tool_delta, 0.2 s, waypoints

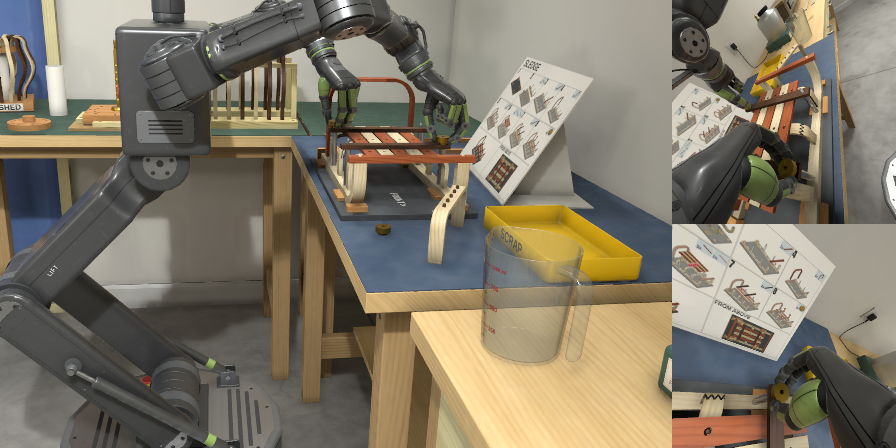R 232 292 1426, -1 100 -1, 96 0 -28, 20, tips 16 29 124, 24 63 125, 6 64 125, -10 40 60, -21 39 54. L 8 292 1559, 0 100 0, -69 0 72, 20, tips 14 -29 124, 24 -64 125, 6 -64 125, -10 -40 60, -21 -40 54. Base. Camera 1264, 1 33 95, 100 -4 0

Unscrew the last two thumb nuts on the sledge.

R499500499500501458485t500514496i499492498m500493498r500500499l500500499 L501500500500500457485t502488497i499506499m500506498r500499497l500500499 B500500500
